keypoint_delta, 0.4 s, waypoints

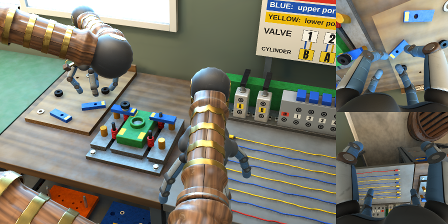R 71 729 659, 0 100 0, -34 0 94, 195, tips 0 -110 179, 109 0 179, 0 109 179, -109 0 179. L -296 835 1246, 0 100 0, -99 0 -13, 95, tips 0 58 179, 27 0 179, 0 -57 178, -28 0 179. Base. Camera 952, -2 61 79, 100 3 0

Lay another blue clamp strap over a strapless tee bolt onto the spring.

R500500501500500499500500499 L477551513500499496498500506t500500500i500500500m500500500r500500500 B500500500
